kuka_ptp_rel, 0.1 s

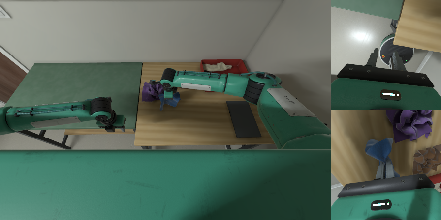R joints 66 17 -94 84 57 -74 -17, 606 -18 146, 19 0 -98, 98 0 19, 4. L joints 56 59 -92 130 56 -79 75, 371 245 181, 0 1 -100, 1 -100 -1, 41. Torso joints 821. Base. Head 0 60. Camera 123 2 815, 50 0 -87, 0 -100 0

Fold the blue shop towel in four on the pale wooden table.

R: PTP_REL {A1 -0.90, A2 0.52, A3 -0.59, A4 1.20, A5 -2.77, A6 1.11, A7 1.87}
R: GRIP(0.0)
